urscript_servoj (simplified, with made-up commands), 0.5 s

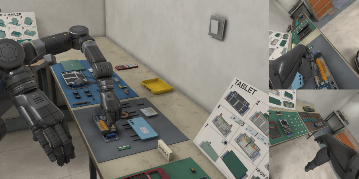R joints 112 66 -71 119 -105 110 -106, 432 -325 253, 0 0 -100, 88 -48 0, 96, tips 15 -12 123, 21 106 124, 4 106 125, -13 107 122, -28 104 102. L joints 108 49 -111 111 95 -40 -1, 468 117 42, -1 0 -100, -50 87 0, 12, tips 17 -27 106, 18 -64 107, 6 -43 74, -10 -40 65, -21 -39 59. Torso joints 231. Base. Camera 675 -837 647, -10 90 -42, 99 11 2
right: servoj([1.9470, 1.1434, -1.2323, 2.0843, -1.8372, 1.9147, -1.8547])
right: rq_move(0)
right: set_thumb([0.015, -0.012, 0.123])
right: set_index([0.021, 0.106, 0.124])
right: set_middle([0.004, 0.106, 0.125])
right: set_ring([-0.013, 0.107, 0.122])
right: set_little([-0.028, 0.104, 0.102])
left: servoj([1.8846, 0.8629, -1.9310, 1.9319, 1.6564, -0.6942, -0.0225])
left: rq_move(223)
left: set_thumb([0.017, -0.027, 0.106])
left: set_index([0.018, -0.064, 0.107])
left: set_middle([0.006, -0.043, 0.074])
left: set_ring([-0.010, -0.040, 0.065])
left: set_little([-0.021, -0.039, 0.059])
set_torso([0.231])
set_base([0.000, 0.000, 0.0000])

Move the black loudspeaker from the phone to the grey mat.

right: servoj([1.9485, 1.1440, -1.2309, 2.0843, -1.8352, 1.9156, -1.8552])
left: servoj([1.8893, 0.7806, -1.9409, 1.9012, 1.5991, -0.6707, 0.0652])
left: set_thumb([0.017, -0.028, 0.107])
left: set_index([0.017, -0.066, 0.108])
left: set_ring([-0.010, -0.040, 0.066])
left: set_little([-0.021, -0.039, 0.060])
